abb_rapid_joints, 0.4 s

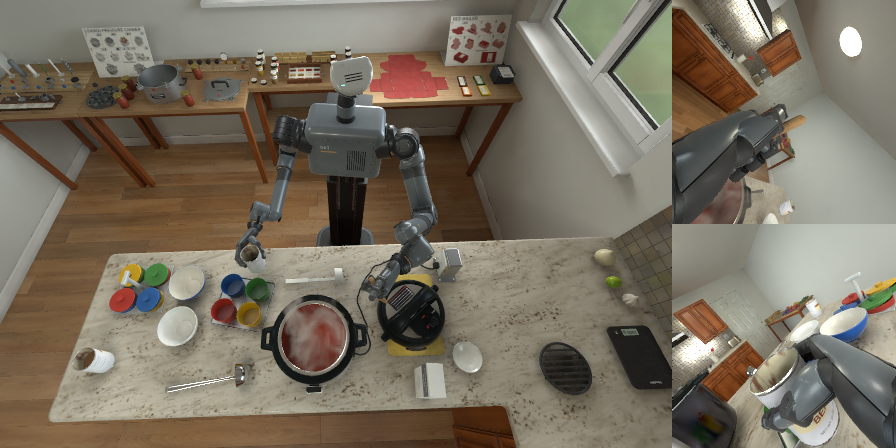R joints -37 14 -2 119 -17 -5 111, 460 -337 146, 81 52 -27, 55 -84 2, 62, tips 17 3 124, 27 80 125, 6 83 125, -16 84 121. L joints 30 26 -4 115 64 -46 82, 637 75 502, 9 -99 11, -99 -8 7, 0, tips 57 -99 77, 25 -46 57, 6 -44 53, -14 -42 47. Torso joints 840. Base. Camera 922 71 1272, -51 -7 -86, -11 99 -1
T_ROB_R: MoveAbsJ [-36.9,13.8,-1.7,118.6,-17.5,-4.8,111.1], vmax, fine, tool0;
T_ROB_R: g_MoveTo 62.2;
T_ROB_R: Set_thumb [17.2,2.7,124.3];
T_ROB_R: Set_index [26.6,79.8,124.6];
T_ROB_R: Set_middle [5.6,83.0,124.6];
T_ROB_R: Set_ring [-16.0,84.4,120.7];
T_ROB_L: MoveAbsJ [29.8,26.3,-4.2,114.9,64.1,-46.4,81.9], vmax, fine, tool0;
T_ROB_L: g_MoveTo 0.0;
T_ROB_L: Set_thumb [57.0,-98.9,77.1];
T_ROB_L: Set_index [25.3,-46.0,57.0];
T_ROB_L: Set_middle [5.6,-43.9,53.0];
T_ROB_L: Set_ring [-13.7,-41.8,47.1];
Set_torso [840.5];
Set_base [0.0,0.0,0.0];

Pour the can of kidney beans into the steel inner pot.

T_ROB_R: MoveAbsJ [-34.0,7.6,0.1,105.7,-25.1,5.5,113.9], vmax, fine, tool0;
T_ROB_R: g_MoveTo 47.5;
T_ROB_R: Set_thumb [17.7,27.0,124.2];
T_ROB_R: Set_index [25.5,63.3,122.5];
T_ROB_R: Set_middle [5.6,73.6,123.3];
T_ROB_R: Set_ring [-15.9,79.9,120.3];
T_ROB_L: MoveAbsJ [39.5,17.4,-14.6,102.6,48.2,-41.6,86.5], vmax, fine, tool0;
T_ROB_L: Set_index [25.3,-47.7,56.0];
T_ROB_L: Set_middle [5.6,-46.6,52.3];
T_ROB_L: Set_ring [-13.6,-43.8,46.1];
